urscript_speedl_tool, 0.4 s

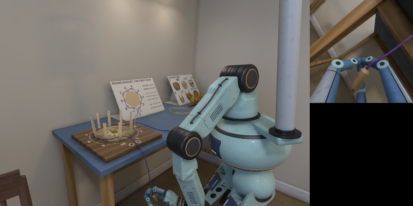R -40 614 698, -94 -4 34, 32 -43 84, 0, tips 0 -8 143, 5 2 142, -6 2 142. Base. Camera 1198, 0 23 97, 100 0 0

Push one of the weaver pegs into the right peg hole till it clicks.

speedl(in_tool([0.000, 0.000, 0.000, 0.00, 0.00, 0.00]), a=5)
rq_move(255)
set_thumb([0.000, -0.029, 0.031])
set_index([0.045, 0.026, 0.047])
set_middle([-0.045, 0.027, 0.044])
set_base([0.000, 0.000, 0.000])
